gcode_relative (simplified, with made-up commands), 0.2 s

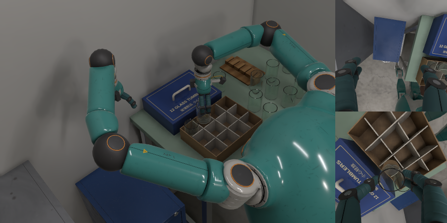R 446 -69 944, -1 1 -100, -77 64 1, 48, tips 0 -33 145, 12 32 147, -12 32 147. L 540 254 1075, 0 0 -100, 0 -100 0, 126, tips 0 75 145, 12 -74 147, -12 -74 147. Base. Camera -235 689 1968, 53 -45 -72, -70 -70 -8

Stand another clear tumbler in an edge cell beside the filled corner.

T1 G91 G1 X0.5 Y0.2 Z-25.8 A0.0 B0.0 C0.0 S32.9
